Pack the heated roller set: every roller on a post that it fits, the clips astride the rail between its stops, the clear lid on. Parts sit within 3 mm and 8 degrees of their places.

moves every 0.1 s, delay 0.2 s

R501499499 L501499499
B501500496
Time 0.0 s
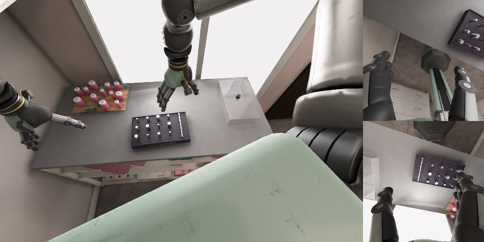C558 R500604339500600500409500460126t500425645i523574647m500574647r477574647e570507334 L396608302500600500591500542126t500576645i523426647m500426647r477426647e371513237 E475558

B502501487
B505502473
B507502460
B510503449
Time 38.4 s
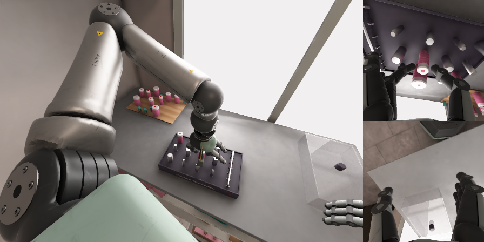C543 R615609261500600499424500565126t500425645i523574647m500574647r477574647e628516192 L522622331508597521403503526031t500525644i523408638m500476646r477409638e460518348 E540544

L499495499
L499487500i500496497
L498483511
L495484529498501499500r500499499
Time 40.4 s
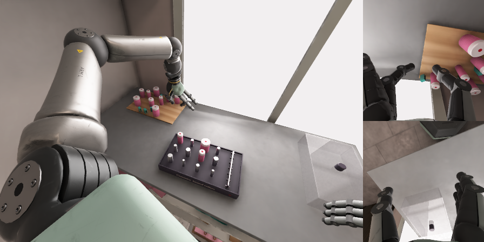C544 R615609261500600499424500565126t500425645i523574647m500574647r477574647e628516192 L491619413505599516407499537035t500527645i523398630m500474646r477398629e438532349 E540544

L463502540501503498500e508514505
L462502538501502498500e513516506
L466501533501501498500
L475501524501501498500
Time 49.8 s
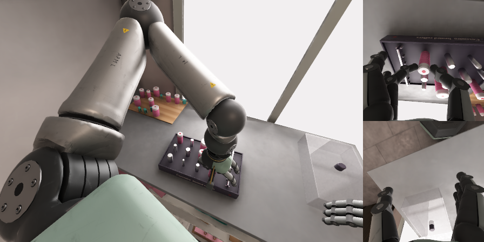C543 R615609261500600500424500565126t500425645i523574647m500574647r477574647e628516192 L531622313511598518409502542024t500523644i523422644m500481646r477421645e479516344 E540544

L499495499i500484491m500498500r500486492
L500486498i500486492r500486492e496489496
L495479506500499499500i500487491r500488492e481486497
L486476519500498497500i500490492r500490493
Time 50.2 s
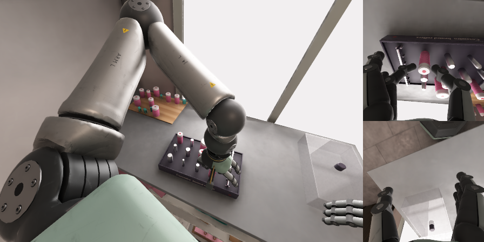C543 R615609261500600499424500565126t500425645i523574647m500574647r477574647e628516192 L531621313511598518409502542031t500526644i523414641m500477646r477415641e478515344 E540544

L477481532501497496500t500504500i500492494m500496500r500491493
L471492541501496496500t500505500i500495496m500495500
L470500545502495496500i500497498
L470503546503494497500e445521501
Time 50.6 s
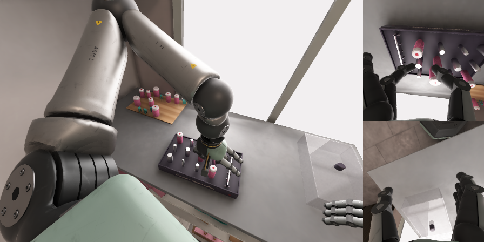C543 R615609261500600500424500565126t500425645i523574647m500574647r477574647e628516192 L525612323515597520408506539035t500527645i523399630m500474647r477399630e455514346 E540544

L470502545504494499500r500498498
L471502544504494500500
L470502545503494501500
L471502544503493501500
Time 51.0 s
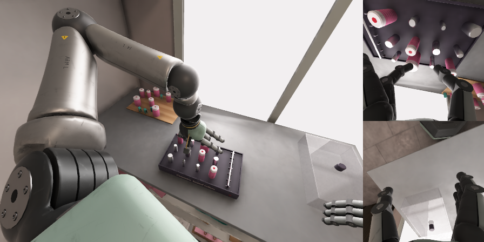C543 R615609261500600500424500565126t500425645i523574647m500574647r477574647e628516192 L512614343517596524405509531042t500531645i523397629m500471647r477399631e432525345 E540544

L470503546503493502500e473517493
L471503544502493502500e479514493
L471502544501493502500e482512493
L471502545501493502500e484510494
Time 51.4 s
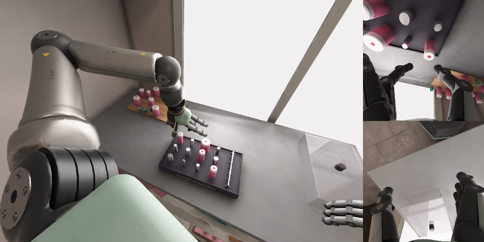C543 R615609261500600499424500565126t500425645i523574647m500574647r477574647e629516192 L501615360513595528403507523042t500531645i523397629m500471647r477399631e421531343 E540544

L471502545501494502500
L471502545501494501500
L471502544501493501500
L471502544500493501500
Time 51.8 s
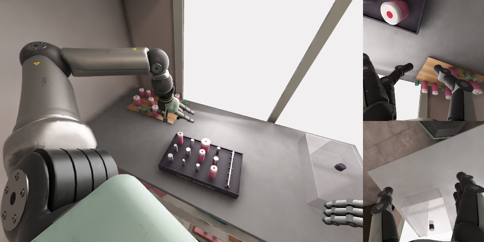C543 R615609261500600500424500565126t500425645i523574647m500574647r477574647e629516192 L488616380508595529401504514042t500531645i523397629m500471647r477399631e414537340 E540544

L471502544499494501500
L471502544499494501500
L471502545498494501500
L471502545497494501500
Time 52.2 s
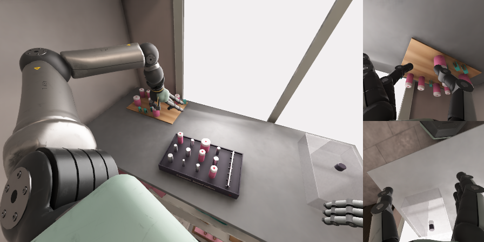C543 R615609261500600499424500565126t500425645i523574647m500574647r477574647e629516192 L474618402504596528400503503042t500531645i523397629m500471647r477399631e413539340 E540544

L471502545497495500500
L471502544497495500500
L474501539498496500500
L481500529499497501500
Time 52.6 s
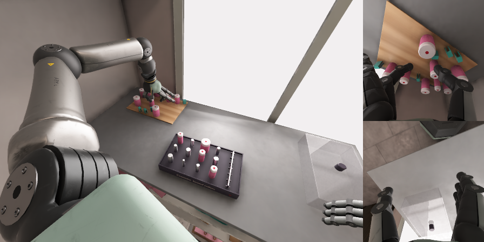C544 R615609261500600499424500565126t500425645i523574647m500574647r477574647e629516192 L461620422501597523400503495042t500531645i523397629m500471647r477399631e423538345 E540544

L488500517
L495499506
L498498500500500500500
hold
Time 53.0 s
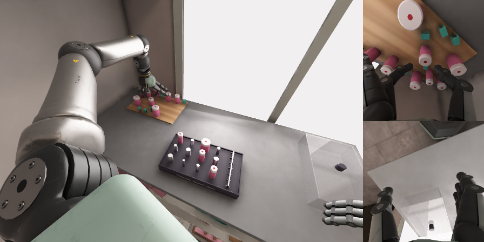C544 R615609261500600499424500565126t500425645i523574647m500574647r477574647e628516191 L453621433500598520400502491042t500531645i523397629m500471647r477399631e431538348 E540544

hold
L501499498
L501502498
L500508497
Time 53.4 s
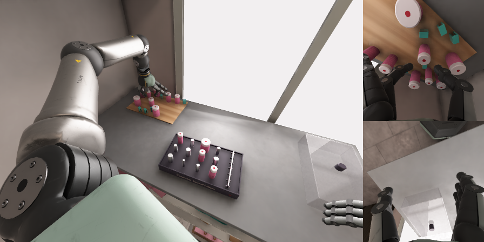C544 R615609261500600499424500565126t500425645i523574647m500574647r477574647e629516192 L453620433500598520400502491042t500531645i523397629m500471647r477399631e432538349 E540544

L499513497
L499515498
L500512499t500497500m500503500r500498498e502511502
L500508499t500496500m500505500
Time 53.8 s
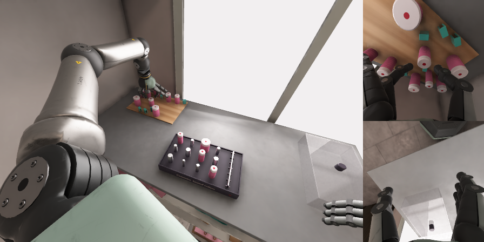C544 R615609261500600499424500565126t500425645i523574647m500574647r477574647e629516192 L453625433500598520400502491042t500531645i523397629m500471647r477399631e431540349 E540544

L500503498
L501500498t500496500m500505500r500498498
Lt500496500m500505500
Lt500496500m500505500
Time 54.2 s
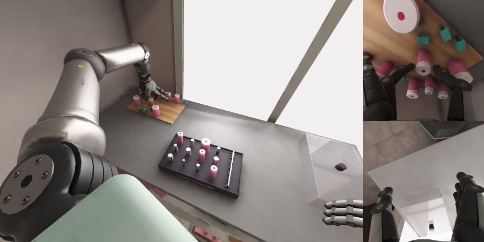C544 R615609261500600499424500565126t500425645i523574647m500574647r477574647e628516192 L453628433500598520400502491036t500528645i523397629m500474647r477400631e431542349 E540544

Lt500496500m500505500
Lt500501500m500501500
Lt500493498i500502501m500512496r500499499
Lt500485495i500505504m500524490r500502501
Lt500479492i500506505m500531485r500505504
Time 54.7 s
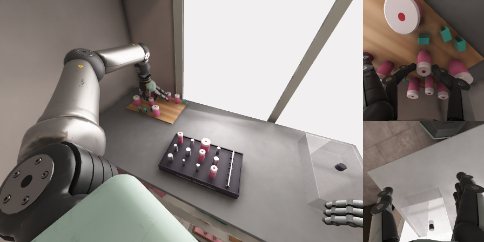C544 R615609261500600499424500565126t500425645i523574647m500574647r477574647e628516192 L453628433500598520400502491029t500525645i523397629m500478647r477400632e431542349 E540544

Li500506505m500529486r500506505
Lt500479492i500506505m500530486r500505504
Li500506505r500503502
Li500507505r500503502
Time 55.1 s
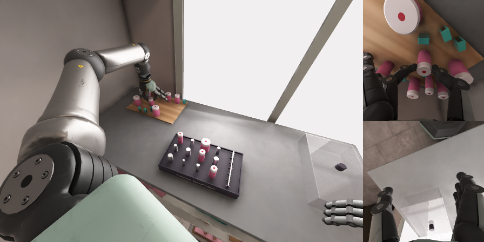C544 R615609261500600499424500565126t500425645i523574647m500574647r477574647e628516192 L453629433500598520400502491025t500524644i523404634m500481646r477407637e431542349 E540544

Li500507504
L501494498i500504503r500502501
L503487497i500504502r500503502
L513482491i500505503
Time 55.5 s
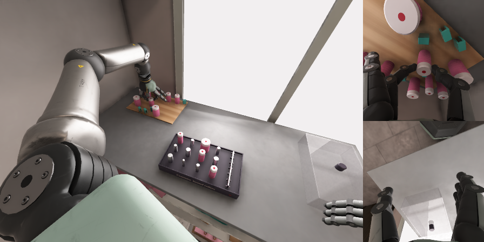C544 R615609261500600499424500565126t500425645i523574647m500574647r477574647e628516192 L453629433500598520400502491025t500524644i523411640m500481646r477410639e431542349 E540544

L529483481i500502501r500503502
L541486474i500503501r500501501
L545489471
L545490470e507492501
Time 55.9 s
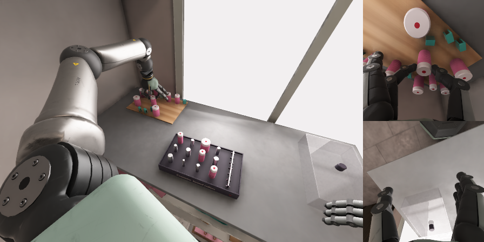C544 R615609261500600499424500565126t500425645i523574647m500574647r477574647e629516192 L460623429500598521400502491025t500524644i523415642m500481646r477413641e430540348 E540544

L546490469i500504502r500498499e511490502
L545490468i500505502
L544489467
L542490465e517489503
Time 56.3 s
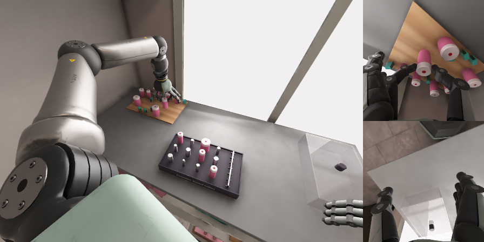C544 R615609261500600499424500565126t500425645i523574647m500574647r477574647e628516192 L479619417500598521400501491025t500524644i523418643m500481646r477413641e431537348 E540544

L541490464e520484502
L540490462e521482501
L538490461e522482500
L536490460e521482499
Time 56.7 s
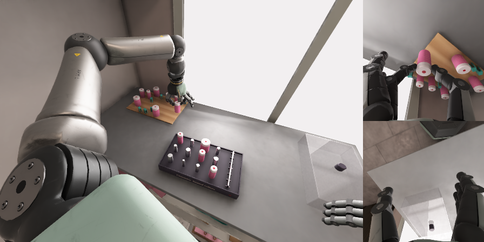C544 R615609261500600499424500565126t500425645i523574647m500574647r477574647e628516192 L500615401499598521400501491025t500524644i523422645m500481646r477412641e440530349 E540544

L534491458e524480498
L532490457e524481497
L532490454e526479495
L530490453e527480494
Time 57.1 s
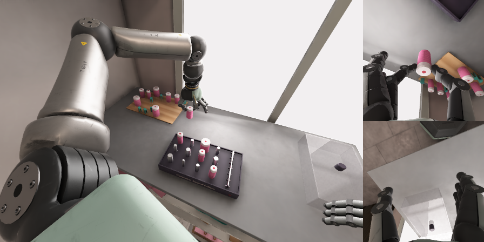C543 R615609261500600499424500565126t500425645i523574647m500574647r477574647e628516192 L514611386500598521400501491025t500524644i523422645m500481646r477412641e447524349 E540544

L528490454e527483494
L527491452e529481491
L525491452e530478488
L523492452e530483489
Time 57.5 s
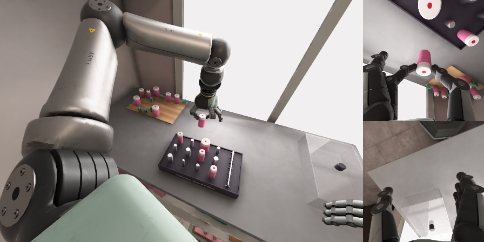C543 R614609261500600499424500565126t500425645i523574647m500574647r477574647e628516192 L527607366499598522400501491025t500524644i523422645m500481646r477412641e458515346 E540544

L524495451e532489491
L519502460e528497494
L512511474e522504498
L505512487
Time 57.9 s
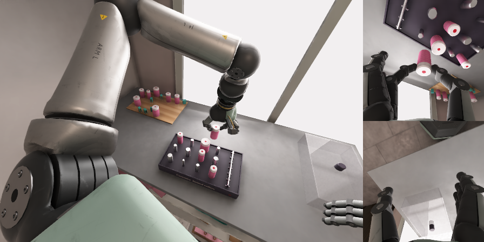C543 R615609261500600499424500565126t500425645i523574647m500574647r477574647e628516192 L538604346499598522400502491025t500524644i523422645m500481646r477412641e471508342 E540544

L501506495
hold
hold
hold
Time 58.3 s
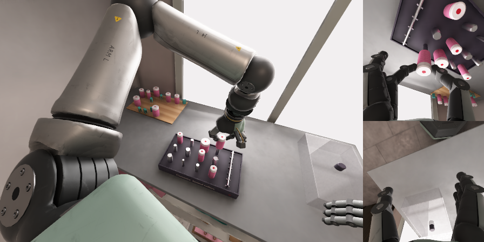C543 R614609261500600499424500565126t500425645i523574647m500574647r477574647e628516192 L542608338499598522400501491025t500524644i523422645m500481646r477412641e477509341 E540544

hold
hold
L498500501
hold
hold
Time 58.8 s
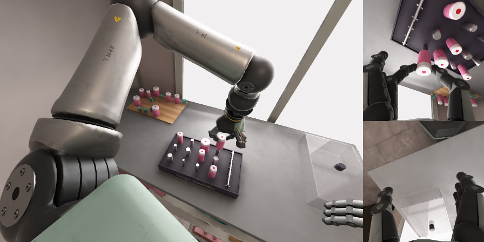C543 R614609261500600500424500565126t500425645i523574647m500574647r477574647e628516192 L542608339500598521400502491025t500524644i523422645m500481646r477412641e477509341 E540544

L499499500
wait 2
L499502500
L499505500
L499507499
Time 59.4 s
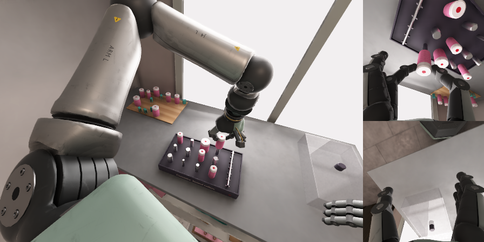C543 R614609261500600500424500565126t500425645i523574647m500574647r477574647e628516192 L541609339500598521400502491025t500524644i523422645m500481646r477412641e477509341 E540544

L499508499
L499511499
L499514499
L499517500
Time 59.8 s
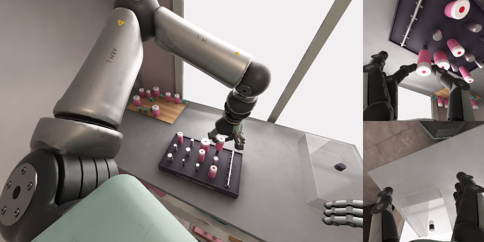C543 R614609261500600500424500565126t500425645i523574647m500574647r477574647e628516192 L541612339499598521400501491025t500524644i523422645m500481646r477412641e478511342 E540544

L499518500
L499515499
L499511499t500482493m500525489e506504500
L499506500t500492498m500511497e505501499
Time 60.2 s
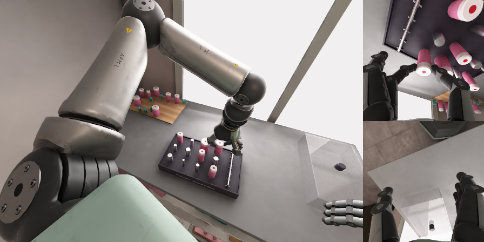C543 R614609261500600499424500565126t500425645i523574647m500574647r477574647e628516192 L541620339499598521400501491025t500524644i523422645m500481646r477412641e480516344 E540544

L499503500t500501500m500500501r500499500e503502500
Lm500499500e501503501
Lt500501500
Lt500501500m500500499
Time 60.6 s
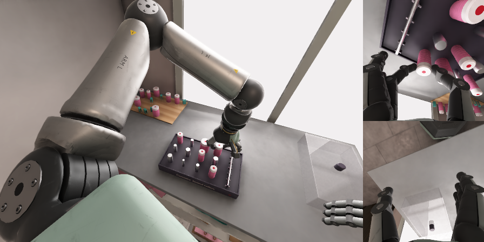C543 R615609261500600500424500565126t500425645i523574647m500574647r477574647e628516192 L541622339499598522400501491027t500525644i523422645m500479647r477412641e481516344 E540544

Lt500502500m500498500r500501501
Lt500505500i500494497m500494500r500497499
Lt500506500i500487493m500493500r500492494
Lt500504500i500486492m500495500r500489492
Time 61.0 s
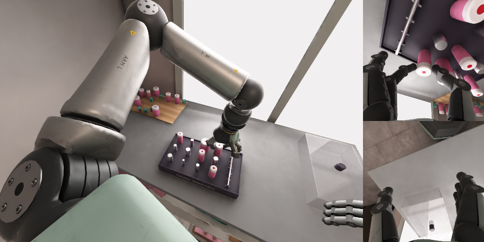C543 R614609261500600499424500565126t500425645i523574647m500574647r477574647e628516192 L541622339499598521400501491032t500527644i523422645m500477646r477411640e481516344 E540544

Lt500501500i500483490r500491493
L499496500i500486490r500493495
L499489500
L496481505i500496496r500496497
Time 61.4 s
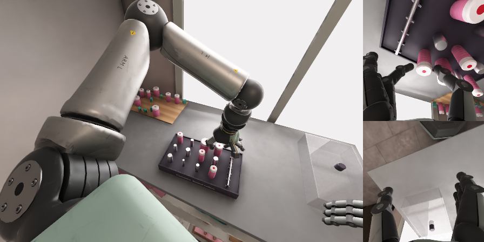C543 R614609261500600499424500565126t500425645i523574647m500574647r477574647e628516192 L541622339499598521400501491040t500531644i523405635m500472646r477404635e481516344 E540544

L488476516r500495496
L480478528t500503500i500493494m500496500
L473488538t500505500m500494500e465499505
L469498543i500496496e465505506
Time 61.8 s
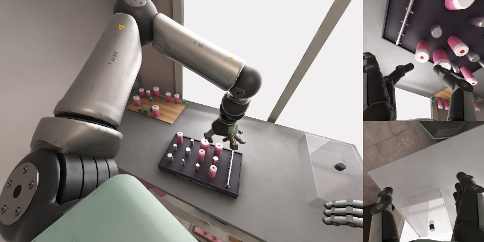C543 R614609261500600500424500565126t500425645i523574647m500574647r477574647e628516192 L537613346500598521400502491041t500530644i523402633m500472646r477399631e472513344 E540544

L469502543e467507505
L468502543e468508504
L468502542e470509503
L467502541e472510502
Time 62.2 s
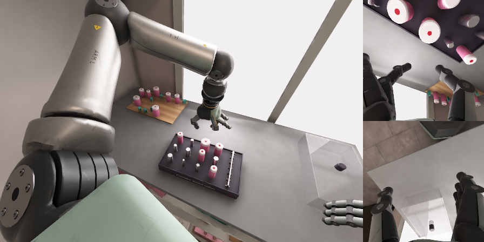C543 R615609261500600499424500565126t500425645i523574647m500574647r477574647e628516192 L526613362500598521400502491050t500534644i523398630m500467646r477398629e460514346 E540544

L466502541i500499500e473510501
L466502540501500500500e475513502
L464502539e474518502
L462503538
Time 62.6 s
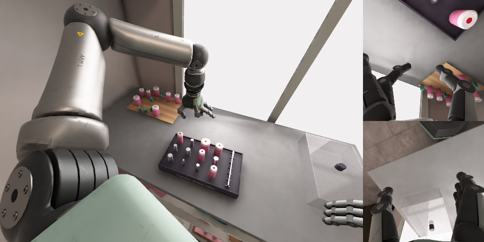C543 R615609261500600500424500565126t500425645i523574647m500574647r477574647e628516192 L510615382500598521400502491050t500535644i523397629m500467646r477398629e443520347 E540544

L461502536
L460501536
L459502534e482516499
L459502532
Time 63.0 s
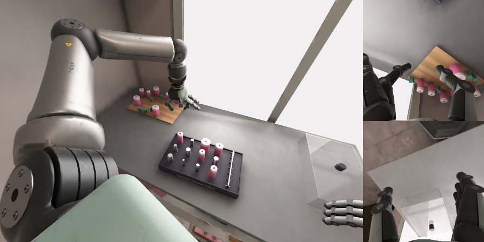C543 R615609261500600499424500565126t500425645i523574647m500574647r477574647e628516192 L493616399500598520400502491050t500535644i523397629m500467646r477398629e433526346 E540544

L457502531
L457502530
L456502529e490513499
L456502527e494510500
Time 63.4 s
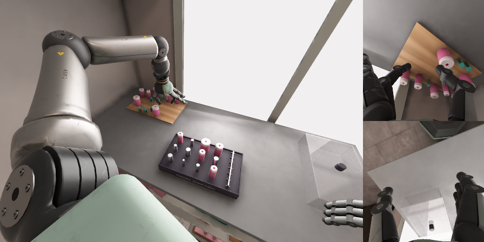C544 R615609261500600499424500565126t500425645i523574647m500574647r477574647e628516192 L474618413500598520400502491050t500535644i523397629m500467646r477398629e426532345 E540544

L454502526e495511500
L454501526e498510501
L453502524
L454501524
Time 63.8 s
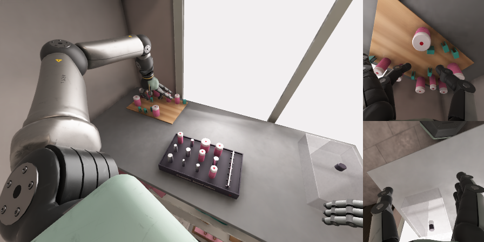C544 R615609261500600499424500565126t500425645i523574647m500574647r477574647e629516192 L457619423500598520400502491050t500535644i523397629m500467646r477398629e423536345 E540544

L453501523
L457501521
L468501515e521511510
L479500509e521513509
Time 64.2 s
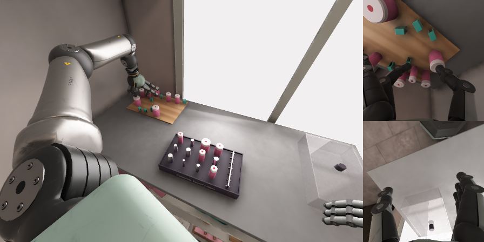C544 R615609261500600499424500565126t500425645i523574647m500574647r477574647e629516192 L435621435501598520400503491050t500535644i523397629m500467646r477398629e427540347 E540544

L490500503e514507505
hold
hold
L500498498
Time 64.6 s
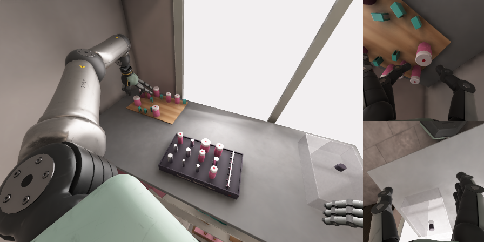C544 R615609261500600499424500565126t500425645i523574647m500574647r477574647e629516192 L429621438500598520400502491050t500535644i523397629m500467646r477398629e432543349 E540544

hold
hold
hold
hold
L501497497
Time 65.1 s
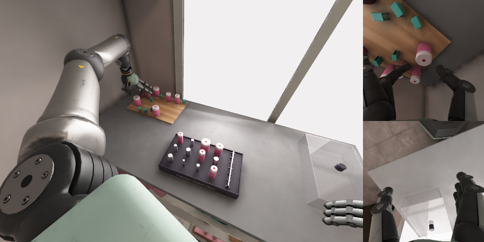C544 R615609261500600499424500565126t500425645i523574647m500574647r477574647e629516192 L429621438500598521400502491050t500535644i523397629m500467646r477398629e431543349 E540544

L501497496
hold
hold
L500500498
L500505497
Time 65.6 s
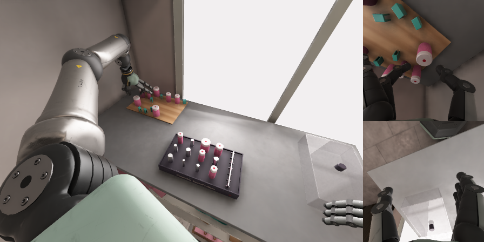C544 R615609261500600499424500565126t500425645i523574647m500574647r477574647e629516192 L430621437500598521400502491050t500535644i523397629m500467646r477398629e430542349 E540544

L500510497
L500514497
L501514497t500499500m500501500
L500510498t500496500m500505500
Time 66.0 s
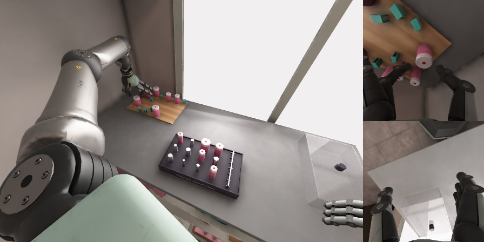C544 R615609261500600499424500565126t500425645i523574647m500574647r477574647e629516192 L429624437500598521400502491050t500535644i523397629m500467646r477398629e429544349 E540544

L500506498
Lt500496500m500505500
Lt500496500m500505500
Lt500496500m500505500
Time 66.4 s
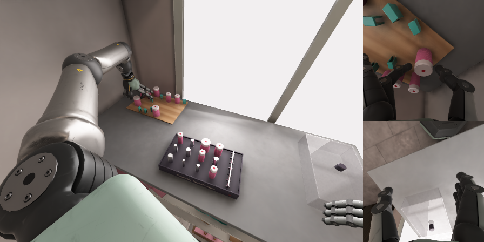C544 R615609261500600499424500565126t500425645i523574647m500574647r477574647e629516192 L430629437500598521400502491044t500532644i523397629m500470646r477398629e429546348 E540544

Lt500496500m500505500
L500499499t500496500m500505500
Lm500506499
Lt500489497i500504503m500518494r500503502
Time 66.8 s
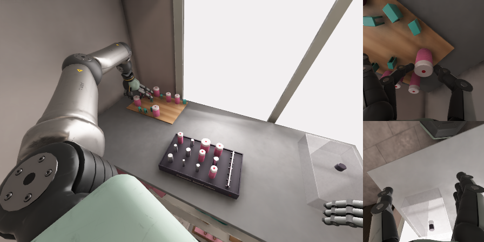C544 R615609261500600499424500565126t500425645i523574647m500574647r477574647e629516192 L430629437500598521400502491037t500529645i523397629m500474647r477398629e429546349 E540544

L501497498t500481494i500506505m500528488r500506505
L502491498t500479493i500506505m500531487r500506505
L507484497t500478493i500506505m500531487r500506505
L524483495i500506505r500506505
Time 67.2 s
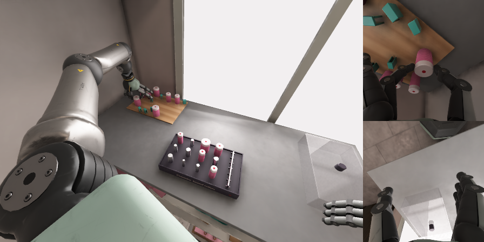C544 R615609261500600499424500565126t500425645i523574647m500574647r477574647e629516192 L430628437500598521400502491033t500528645i523401632m500477646r477401632e429545348 E540544

L542486493i500507505r500507505
L552489491500501500500i500507505r500507505
L554491490
L554491489500502500500i500506503r500505503
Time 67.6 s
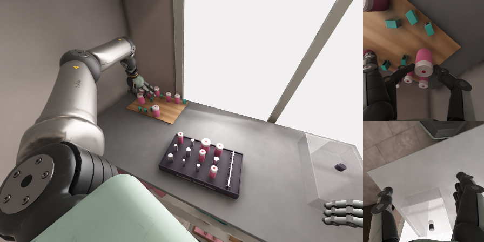C544 R615609261500600499424500565126t500425645i523574647m500574647r477574647e629516192 L439623436500598521400502491033t500527644i523407637m500477646r477407637e429543348 E540544

L552492489e521492506
L553491487e522490505
L553491485500501499500i500505503r500503501
L552491483500502499500i500506503r500503501
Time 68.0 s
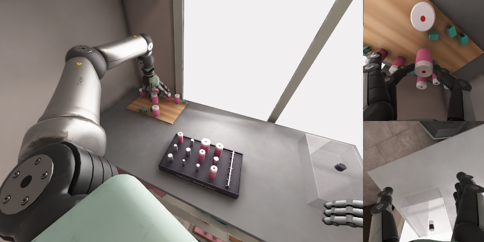C544 R615609261500600499424500565126t500425645i523574647m500574647r477574647e629516192 L462620432500598521400502493033t500527644i523415642m500477646r477414641e434540350 E540544

L550492482500502500500
L549491479500502500500i500503501r500504502
L548491476499502500500i500502501r500505502e523488501
L547491472499502499500e521486500
